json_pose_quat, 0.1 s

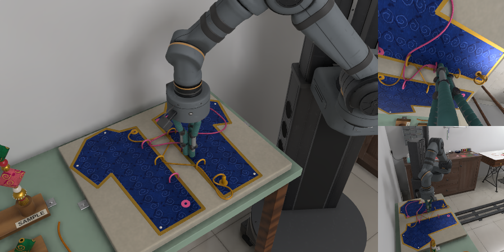R 127 -456 13, 0 0 -100, -6 100 0, 4. Base. Camera 801 -478 715, -74 2 -67, 5 100 -2
{"arm": {"position": [0.127, -0.456, 0.013], "rotation": [0.002, -0.030, 1.000, 0.002], "gripper": 0.004}, "base": [0.000, 0.000, 0.000]}

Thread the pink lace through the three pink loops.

{"arm": {"position": [0.131, -0.455, 0.014], "rotation": [0.002, -0.013, 1.000, 0.002], "gripper": 0.000}}
